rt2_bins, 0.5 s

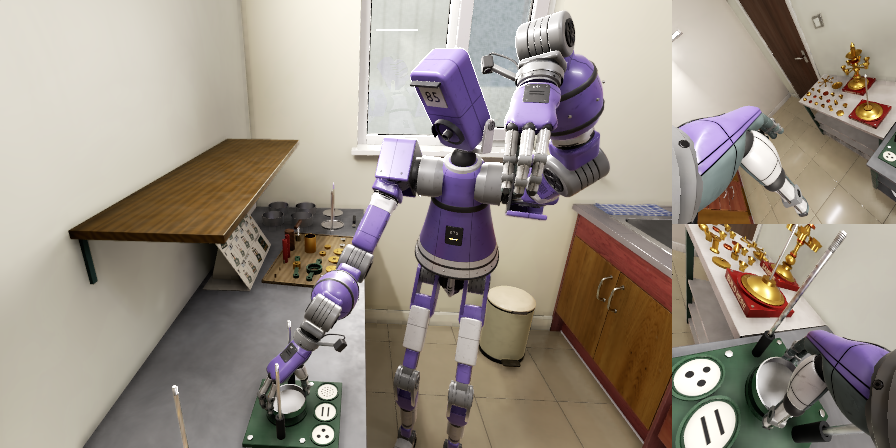R 630 -276 46, 1 -1 -100, 82 -57 1, 81, tips 15 -3 125, 23 93 126, 6 94 126, -10 43 55. L 586 121 620, 0 0 -100, -100 0 0, 96, tips 15 12 123, 21 -106 124, 4 -106 125, -13 -107 122. Base. Camera 1240 104 783, -85 -36 -38, -39 92 0

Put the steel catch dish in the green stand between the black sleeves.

0 128 127 128 128 128 128 79 128 128 128 128 128 128 128 128 128 128 128 128 128 128 128 128 128 128 0 128 128 128 128 128 128 128 128 128 128 128 128 128 128 128
